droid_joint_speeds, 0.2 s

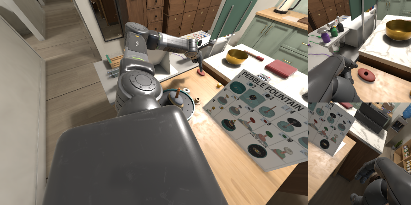R joints 93 89 -74 129 -85 68 -155, 349 -299 304, -4 13 -99, 94 33 0, 30, tips 15 24 124, 24 69 125, 6 70 125, -10 40 66, -22 40 60. L joints 69 85 -86 87 53 -36 97, 498 590 141, 45 -27 -85, -48 -88 2, 71, tips 15 11 123, 15 -105 124, 6 -43 74, -10 -41 66, -21 -39 60. Torso joints 384. Base. Head 75 56. Camera 8 69 604, 14 53 -83, 96 -26 0

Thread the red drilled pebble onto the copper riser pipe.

[0.01, 0.00, 0.01, 0.00, 0.01, 0.01, 0.00, 0.68, 0.000, 0.000, 0.000, 0.000, 0.000, 0.000, 0.000, 0.000, 0.000, 0.000, 0.000, 0.000, 0.000, 0.000, 0.000, 0.34, -0.83, -0.47, -1.04, -0.34, -0.39, 0.80, 0.27, 0.000, 0.000, 0.000, 0.000, 0.000, 0.000, 0.000, 0.000, 0.000, 0.000, 0.000, 0.000, 0.000, 0.000, 0.000, -0.003, 0.000, 0.000, 0.00, 0.00, 0.00]
